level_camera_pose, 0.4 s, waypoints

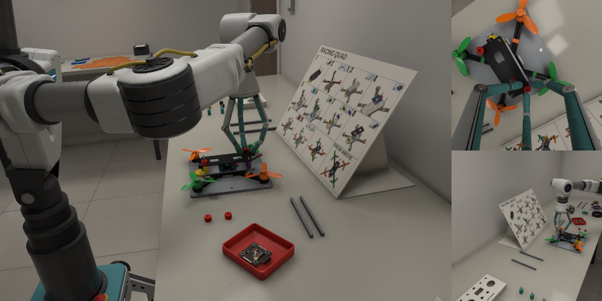R 25 370 797, 0 100 0, 79 0 61, 21, tips 0 -17 199, 15 8 200, -14 8 199. Base. Camera 428, -3 42 91, 100 8 0
R506593449500600500579500561021t500500500i500500500m500500500 B500500500

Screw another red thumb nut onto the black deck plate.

R506592449500600500578500563015t500503500i496498500m503498500
